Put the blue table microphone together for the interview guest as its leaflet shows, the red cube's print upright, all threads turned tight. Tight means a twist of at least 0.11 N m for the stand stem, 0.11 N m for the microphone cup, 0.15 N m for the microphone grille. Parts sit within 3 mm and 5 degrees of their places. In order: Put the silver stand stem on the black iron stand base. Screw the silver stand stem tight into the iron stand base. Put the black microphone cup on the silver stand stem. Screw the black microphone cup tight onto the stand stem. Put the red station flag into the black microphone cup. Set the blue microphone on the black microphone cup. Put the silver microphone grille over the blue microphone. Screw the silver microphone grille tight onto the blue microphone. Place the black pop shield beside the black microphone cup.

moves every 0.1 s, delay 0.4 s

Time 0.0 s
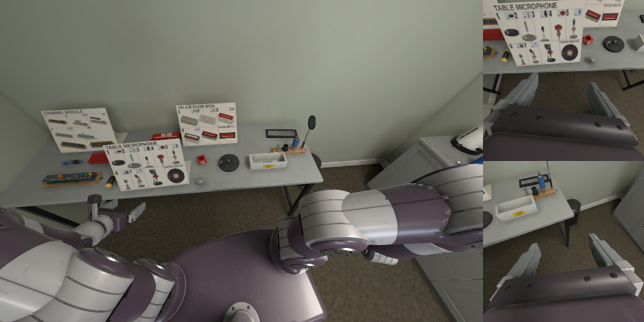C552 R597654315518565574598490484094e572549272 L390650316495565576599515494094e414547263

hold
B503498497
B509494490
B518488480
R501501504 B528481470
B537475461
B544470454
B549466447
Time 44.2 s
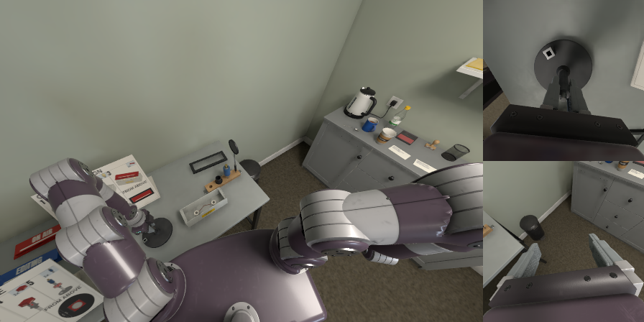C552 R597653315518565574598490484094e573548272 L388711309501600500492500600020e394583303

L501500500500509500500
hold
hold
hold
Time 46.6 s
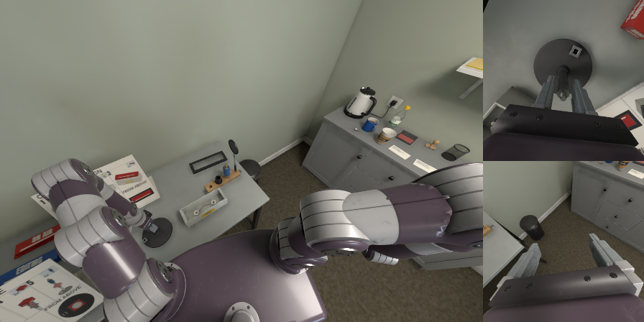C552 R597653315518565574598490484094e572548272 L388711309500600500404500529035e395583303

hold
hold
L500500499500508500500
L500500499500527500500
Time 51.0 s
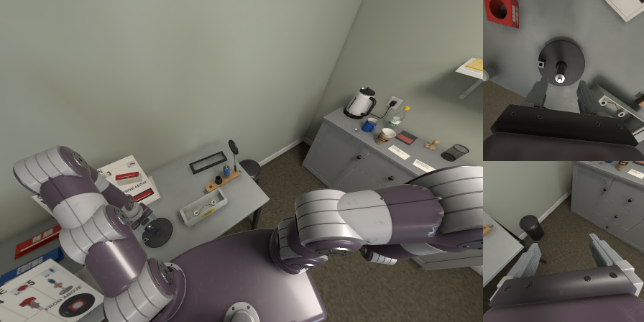C552 R597653315518565574598490484094e573548272 L392694314498600499550502587057e407566303

L539507540501491499500
L540507539500491499500
L541506539501491499500
L541506540501492500500
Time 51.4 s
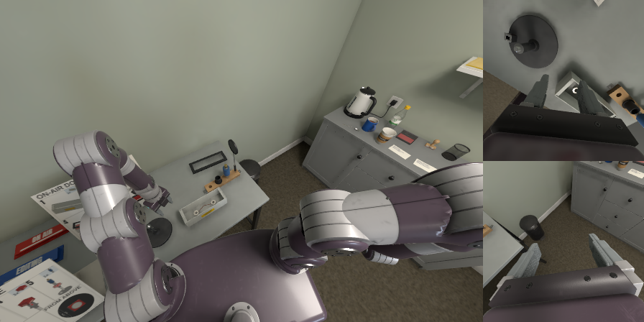C552 R597653315518565574598490484094e572548272 L411692332499600500539501592057e421569313

L540506540501492500500
L540506539501491499500
L540506539501491499500
L540507539501491500500
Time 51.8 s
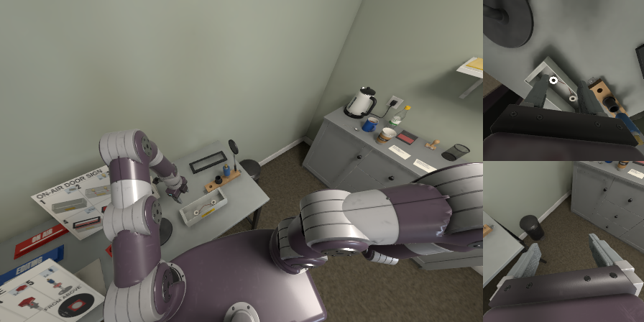C552 R597653315518565574598490484094e572548272 L428696348500600499527501596057e435575321

L540507539501491500500
L537506538501492500500
L533505534501493500500
L526504527502494500500
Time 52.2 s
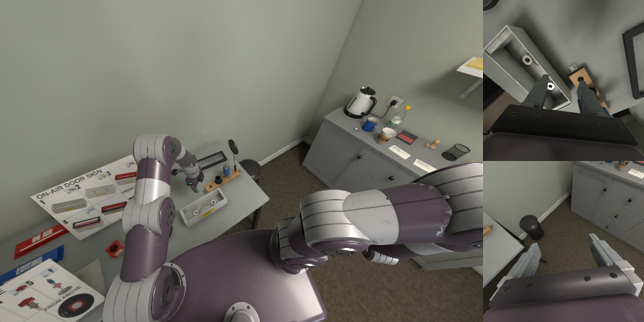C552 R597653315518565574598490484094e572548272 L444699365500600499515501599057e446585325

L519502519502495499500
L510500511
L503500504501499500500
hold
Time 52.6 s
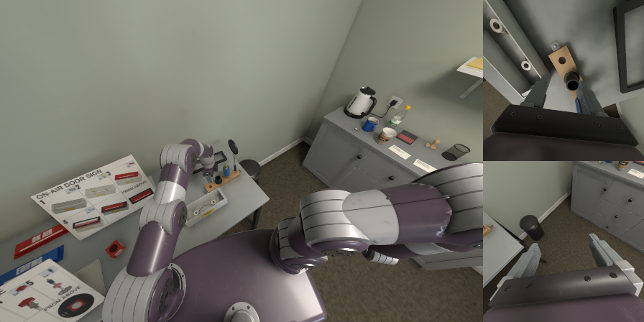C552 R597653315518565574598490484094e572548271 L459702379499600499504501600057e455599328

hold
hold
hold
hold
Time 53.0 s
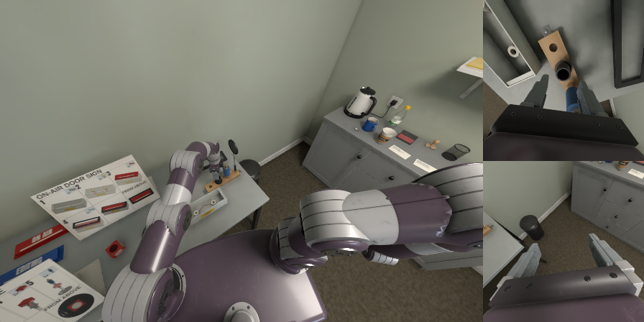C552 R597653315518565574598490484094e572548272 L463702384500600500501500600057e456603328

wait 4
L499508498
L499517498
L499523498
L499523499
L499521499500500500500
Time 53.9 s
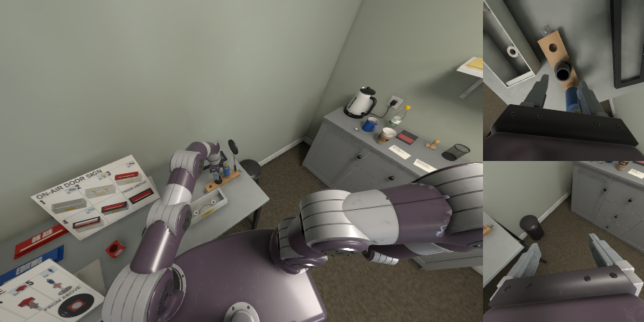C552 R597653315518565574598490484094e572548272 L463704384500600500501500600057e456604328

L499517500
L499513499
L500510499
L500506499
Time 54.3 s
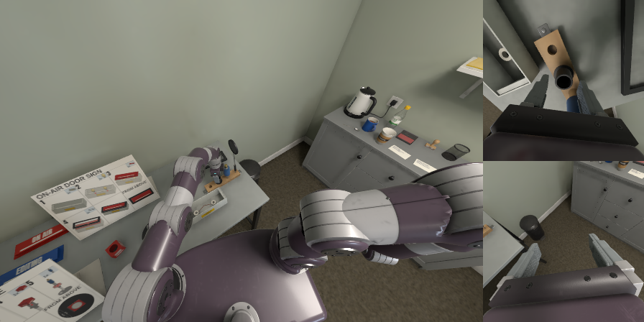C552 R597653315518565574598490484094e572548272 L463713383499600499501501600057e456613329

hold
hold
hold
hold
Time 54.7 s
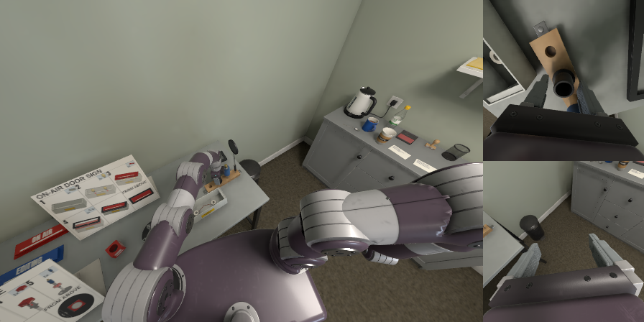C552 R597653315518565574598490484094e572548272 L463718383499600499501501600057e456619328

L499499499500500500460
L499499499500500500460
L499499499500500500460
L500499499500500500465
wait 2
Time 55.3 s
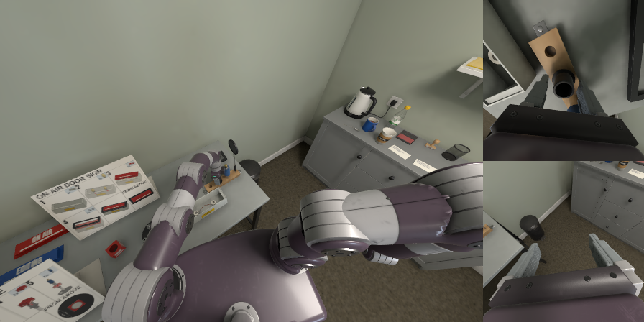C552 R597653315518565574598490484094e572548272 L463718383499600499501501600042e456619328

L499499499
hold
hold
L499490499
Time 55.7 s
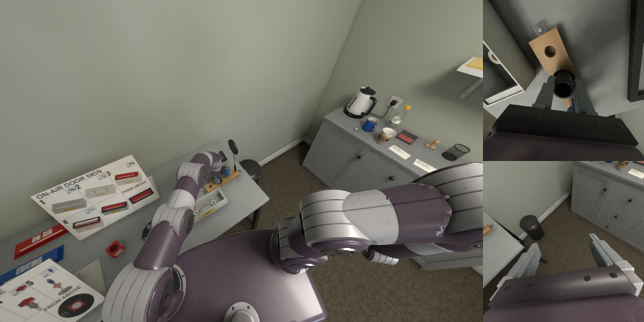C552 R597653315518565574598490484094e572548272 L463718383499600499501501600035e456619328

L499481499
L500476499
L499475498
L499470498500499500500
L496464497500496500500
L485463489500482499500
L471467479500467499500
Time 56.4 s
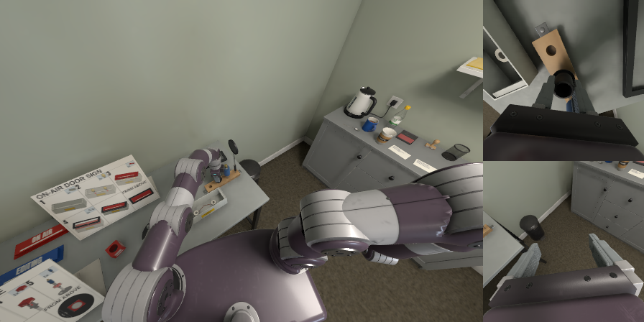C552 R597653315518565574598490484094e572548272 L463711383499600500501500600035e456610329

L462476472499456499500
L459484469499450500500
L460488468499448500500
L462490467499448500500
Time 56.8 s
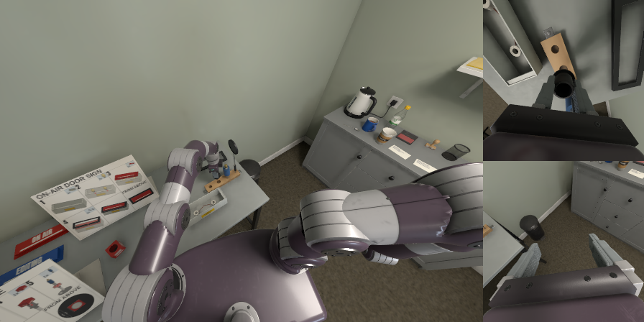C552 R597653315518565574598490484094e572548271 L459698381500600501484499599035e452592327

L465491466499448499500
L466491465500448499500
L468491466500448500500
L469491467499448500500
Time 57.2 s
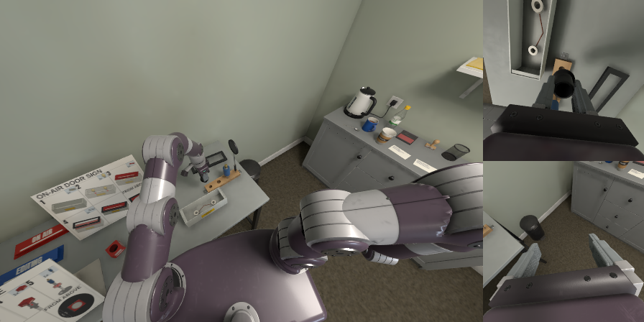C552 R597653315518565574598490484094e572548272 L443691369500600500423500564035e443578323

L471492467499448500500
L473492468499448499500
L474493469500448499500
L475492470500448500500
